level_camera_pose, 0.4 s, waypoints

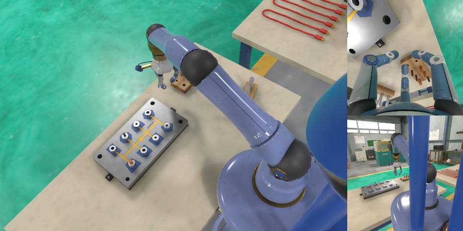R -137 1020 824, -1 100 0, 24 0 97, 34, tips 0 -25 146, 21 12 147, -22 12 147. Base. Camera 1965, -9 84 54, 99 10 0
R466755456499600500524500597034t500500500i500500500m500500500 B500500500

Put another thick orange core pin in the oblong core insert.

R481759476500600500533500594034t500499500
